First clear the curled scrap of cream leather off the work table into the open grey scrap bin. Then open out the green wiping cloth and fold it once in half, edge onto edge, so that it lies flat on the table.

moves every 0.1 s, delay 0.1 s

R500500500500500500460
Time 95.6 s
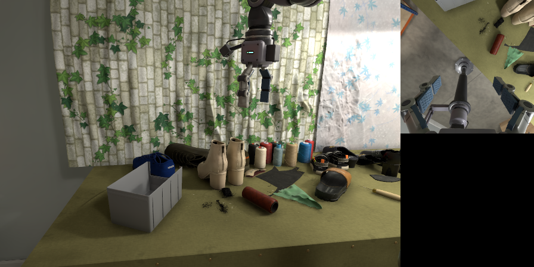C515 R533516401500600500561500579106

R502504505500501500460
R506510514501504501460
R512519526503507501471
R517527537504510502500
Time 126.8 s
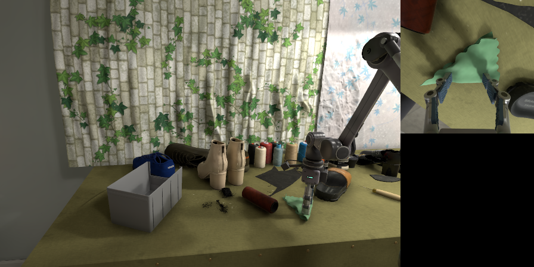C515 R594609443500600500550500587069

R499467507
R498458515
R496458526
R495462535
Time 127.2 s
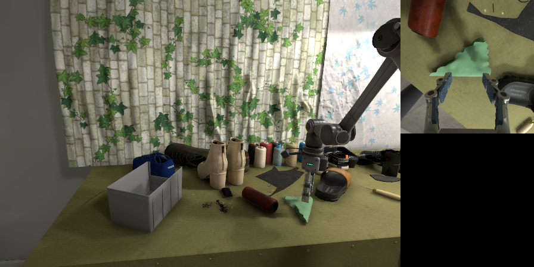C515 R593597446500600500550500587068

R495465539
R495468537
R496474529
R497483519
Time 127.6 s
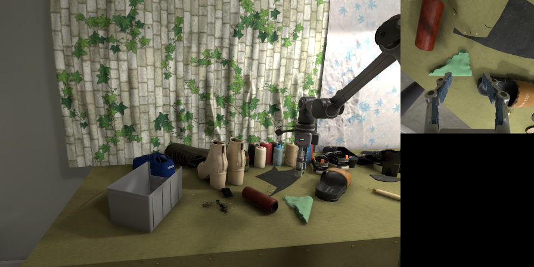C515 R591581461500600499550501587068

R498492510
R499497504
hold
hold
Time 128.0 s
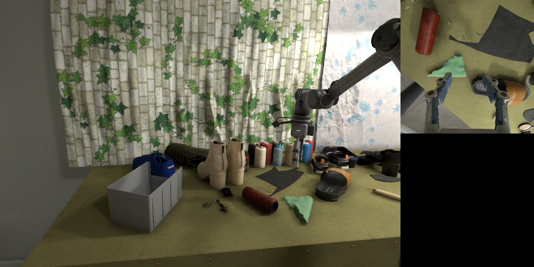C515 R590576466500600500550500587068

hold
hold
hold
hold
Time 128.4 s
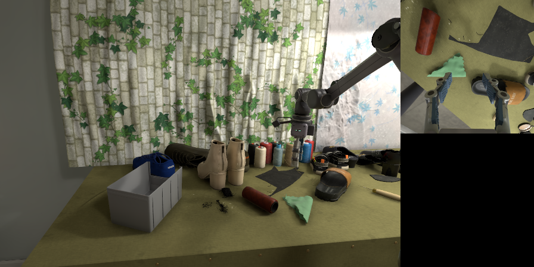C515 R590576466500600500550500587068

hold
hold
hold
hold
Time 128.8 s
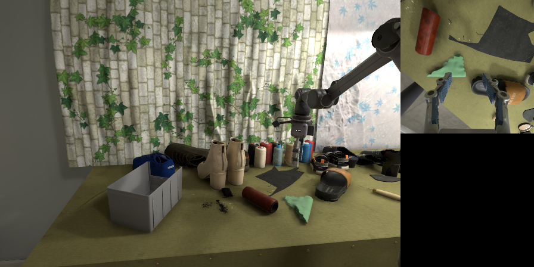C515 R590576466500600500550500587068

done
